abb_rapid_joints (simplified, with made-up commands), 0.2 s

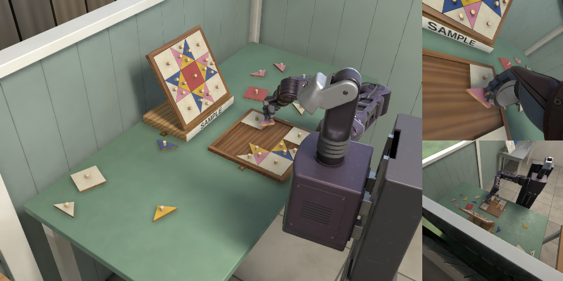R joints 107 110 -112 121 48 -70 67, 328 -501 72, 0 1 -100, 66 -75 0, 5, tips 13 32 104, 20 50 105, 5 50 105, -9 35 50, -18 34 45. Torso joints 592. Base. Camera -9 779 1011, 32 -71 -63, -91 -41 1
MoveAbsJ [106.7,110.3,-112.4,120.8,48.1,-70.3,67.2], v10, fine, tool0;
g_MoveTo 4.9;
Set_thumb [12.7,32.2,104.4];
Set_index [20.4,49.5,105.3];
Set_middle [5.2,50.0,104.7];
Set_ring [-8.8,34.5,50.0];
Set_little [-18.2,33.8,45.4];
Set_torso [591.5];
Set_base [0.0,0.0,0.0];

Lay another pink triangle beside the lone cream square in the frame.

MoveAbsJ [105.9,110.7,-113.4,117.6,46.6,-68.8,68.6], v150, fine, tool0;
g_MoveTo 0.0;
Set_thumb [12.8,37.9,102.6];
Set_index [19.9,47.0,104.5];
Set_middle [5.2,47.4,103.9];
Set_ring [-8.9,34.7,49.8];
Set_little [-17.9,33.8,45.3];
